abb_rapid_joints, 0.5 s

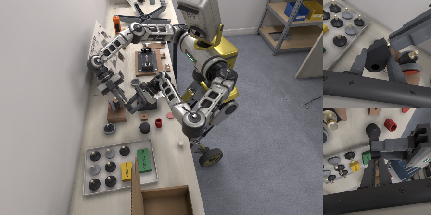R joints 108 -1 -117 42 -15 83 -56, 505 83 183, -34 59 -73, -93 -10 35, 9. L joints 90 36 -91 129 32 -95 -81, 482 103 142, 84 4 -54, 10 -99 7, 41. Torso joints 283. Base. Camera 575 766 893, -23 -61 -76, -92 38 -3
T_ROB_R: MoveAbsJ [108.5,-0.7,-117.3,41.9,-14.5,82.5,-55.7], vmax, fine, tool0;
T_ROB_R: g_MoveTo 9.3;
T_ROB_L: MoveAbsJ [90.3,36.3,-90.7,129.4,32.5,-94.8,-81.3], vmax, fine, tool0;
T_ROB_L: g_MoveTo 40.7;
Set_torso [282.7];
Set_base [0.0,0.0,0.0];

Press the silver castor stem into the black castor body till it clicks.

T_ROB_R: MoveAbsJ [107.7,-0.9,-117.2,44.5,-15.0,79.4,-55.3], vmax, fine, tool0;
T_ROB_R: g_MoveTo 0.0;
T_ROB_L: MoveAbsJ [91.4,34.9,-90.3,128.3,32.1,-94.5,-82.5], vmax, fine, tool0;
T_ROB_L: g_MoveTo 30.8;
Set_base [-0.1,0.0,0.0];
